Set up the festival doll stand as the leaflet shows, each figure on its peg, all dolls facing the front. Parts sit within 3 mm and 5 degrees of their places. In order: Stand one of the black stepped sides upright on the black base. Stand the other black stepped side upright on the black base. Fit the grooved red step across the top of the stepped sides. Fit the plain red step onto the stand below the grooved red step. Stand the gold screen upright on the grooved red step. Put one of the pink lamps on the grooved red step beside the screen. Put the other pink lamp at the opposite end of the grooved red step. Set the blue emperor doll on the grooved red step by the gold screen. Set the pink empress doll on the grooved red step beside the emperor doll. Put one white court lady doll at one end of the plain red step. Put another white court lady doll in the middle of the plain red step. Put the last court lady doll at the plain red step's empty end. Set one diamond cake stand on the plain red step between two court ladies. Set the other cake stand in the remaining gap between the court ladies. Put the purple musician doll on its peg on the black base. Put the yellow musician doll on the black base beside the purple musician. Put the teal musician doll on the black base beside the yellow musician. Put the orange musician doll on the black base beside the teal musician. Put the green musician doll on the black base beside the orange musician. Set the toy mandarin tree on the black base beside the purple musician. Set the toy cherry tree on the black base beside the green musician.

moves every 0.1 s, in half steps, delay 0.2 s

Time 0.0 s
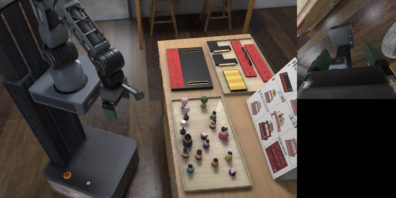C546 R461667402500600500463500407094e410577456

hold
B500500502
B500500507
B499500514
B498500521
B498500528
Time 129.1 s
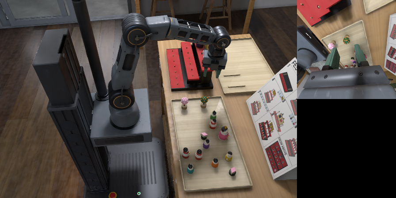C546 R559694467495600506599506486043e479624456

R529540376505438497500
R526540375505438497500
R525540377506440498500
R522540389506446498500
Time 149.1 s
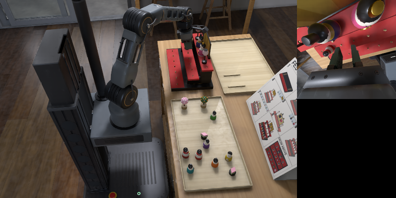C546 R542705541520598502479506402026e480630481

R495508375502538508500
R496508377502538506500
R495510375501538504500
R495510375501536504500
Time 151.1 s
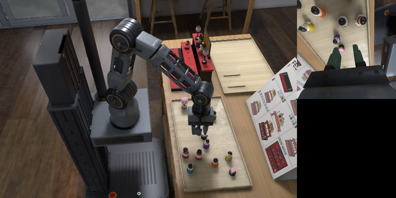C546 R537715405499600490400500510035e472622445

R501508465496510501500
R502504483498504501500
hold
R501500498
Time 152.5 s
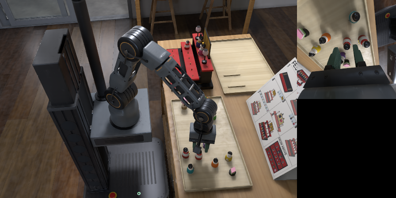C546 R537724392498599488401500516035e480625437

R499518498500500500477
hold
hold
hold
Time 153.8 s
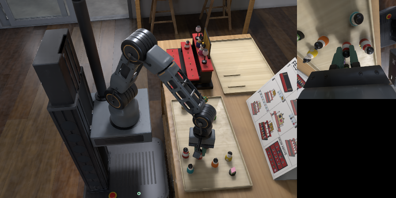C546 R537728391498599488401500515018e483627435

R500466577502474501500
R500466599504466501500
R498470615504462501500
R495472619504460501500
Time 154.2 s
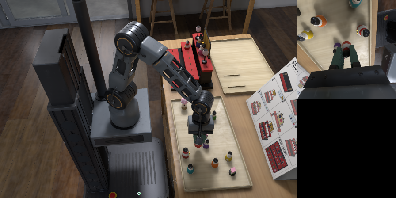C546 R537721405500599489400499499020e477624441

R494474622504458501500
R492476624502458501500
R492476624502458501500
R492478624504458501500
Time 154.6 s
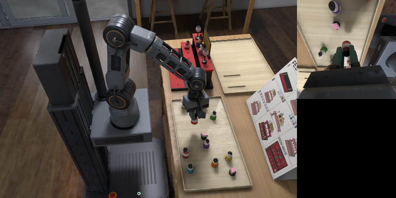C546 R536715431502600491405499469018e465621450

R492482622504458501500
R494486624502458499500
R496488625502458499500
R498490625504458499500
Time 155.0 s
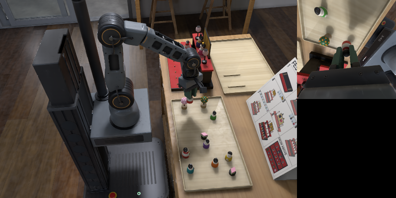C546 R534710462505600493422499437018e458620453

R500494624504458499500
R503496626502458499500
R509496624501458498500
R512496623501458498500
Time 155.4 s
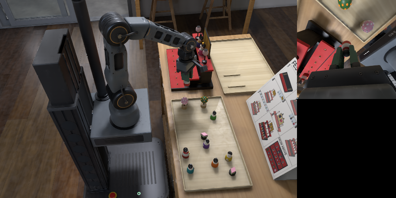C546 R533708489507600495446500416018e463621456

R517498624499456498500
R523498624499456498500
R528500619501460498500
R530504612501462498500
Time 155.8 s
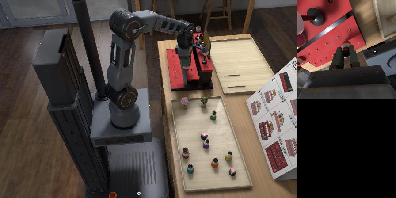C546 R536707513510599497472500404018e470622463

R528506590499468498500
R524506566499476498500
R517506539501486498500
R510506520
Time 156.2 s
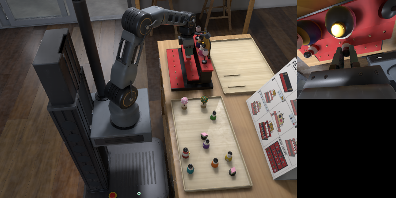C546 R542708536512599499499500400018e481629479

R504502507500498500500
R501502502500498500500
hold
hold
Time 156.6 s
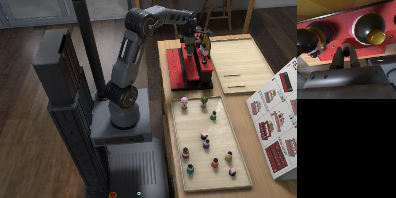C546 R543709538512599500502500400018e483630481

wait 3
R499500498501500502500
R499502498499500504500
R500504500500500506500
R500506500500500508500
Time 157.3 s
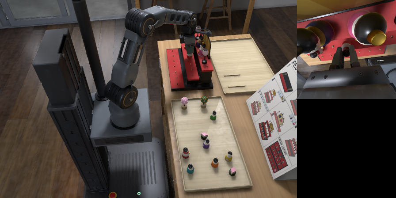C546 R543709538511599500502500400018e483630480

R500504500
R500506500
R500508500
R500510500
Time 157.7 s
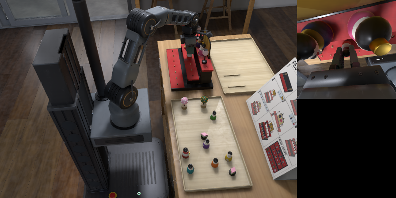C546 R543710538507600500502500400018e484631481

R500508500
R500508500
R499506498
R499504498
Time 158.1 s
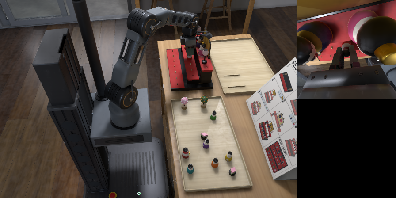C546 R543712538507600500502500400018e484632482

hold
hold
R500500500500500500500
hold
hold
hold
R500500500500500500510
R500500500500500500508
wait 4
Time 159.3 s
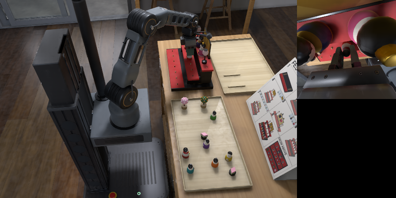C546 R543712538507600501503500400026e484632482

R500496500
R499488498
R498478494501504502500
R494472485501510502500
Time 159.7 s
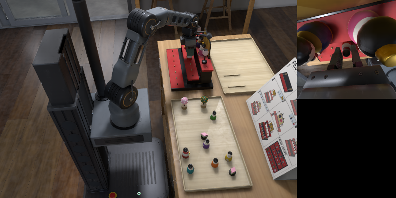C546 R543712538507600500503500400026e484632482

R485472469501520502500
R474482441501538504500
R467492416502554506500
R464500396502566508500
